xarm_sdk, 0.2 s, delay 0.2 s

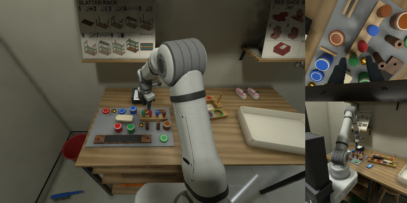R 580 187 139, 0 0 -100, -81 -58 0, 38. Base. Head 0 44. Camera 6 150 733, 72 0 -69, 0 -100 0
arm.set_servo_cartesian([580.0, 186.9, 139.4, 179.9, -0.1, -54.4])
arm.set_gripper_position(294)
base.move(0.0, 0.0, 0.0)
head.move(0.0, 44.0)

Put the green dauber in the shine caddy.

arm.set_servo_cartesian([576.2, 209.2, 124.1, 179.9, -0.1, -53.4])
